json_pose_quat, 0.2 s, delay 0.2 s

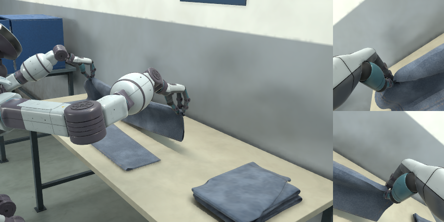R 844 -425 211, 36 -1 -93, 93 -1 36, 0, tips 22 44 154, 30 65 156, 6 64 154. L 836 476 178, 35 -2 -93, -93 5 -36, 0, tips 21 -46 154, 31 -63 155, 6 -62 154. Base. Camera -172 -1633 733, 58 75 -32, 80 -60 3
{"right": {"position": [0.844, -0.425, 0.211], "rotation": [0.133, 0.699, 0.691, 0.128], "gripper": 0.000, "thumb": [0.022, 0.044, 0.154], "index": [0.030, 0.065, 0.156], "middle": [0.006, 0.064, 0.154]}, "left": {"position": [0.836, 0.476, 0.178], "rotation": [0.123, -0.678, 0.713, -0.132], "gripper": 0.000, "thumb": [0.021, -0.046, 0.154], "index": [0.031, -0.063, 0.155], "middle": [0.006, -0.062, 0.154]}, "base": [0.000, 0.000, 0.000]}

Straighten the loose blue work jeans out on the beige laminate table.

{"right": {"position": [0.807, -0.424, 0.234], "rotation": [0.153, 0.695, 0.686, 0.150], "thumb": [0.026, 0.081, 0.138], "index": [0.028, 0.038, 0.143], "middle": [0.007, 0.054, 0.149]}, "left": {"position": [0.805, 0.478, 0.185], "rotation": [0.141, -0.666, 0.716, -0.154], "thumb": [0.026, -0.081, 0.138], "index": [0.029, -0.039, 0.144], "middle": [0.007, -0.053, 0.149]}}
